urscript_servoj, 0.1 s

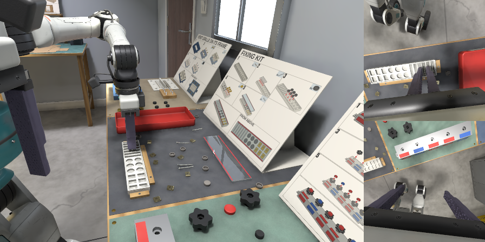R joints 112 43 -86 121 -67 97 -100, 342 -150 213, 0 0 -100, 0 -100 0, 128. L joints 95 72 -107 132 -97 80 -94, 325 284 29, 0 0 -100, -43 90 0, 13. Torso joints 291. Base. Camera 567 -304 412, -13 89 -44, 99 16 3
servoj([1.9508, 0.7552, -1.5061, 2.1161, -1.1630, 1.6969, -1.7452]) # right
rq_move(0) # right
servoj([1.6665, 1.2628, -1.8642, 2.3123, -1.6875, 1.4033, -1.6429]) # left
rq_move(228) # left
set_torso([0.291])
set_base([0.000, 0.000, 0.0000])

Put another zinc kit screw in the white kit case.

servoj([1.9504, 0.7545, -1.5065, 2.1150, -1.1633, 1.6970, -1.7456]) # right
servoj([1.6930, 1.2651, -1.8362, 2.2814, -1.6405, 1.4350, -1.6992]) # left
set_base([0.000, 0.000, 0.0001])
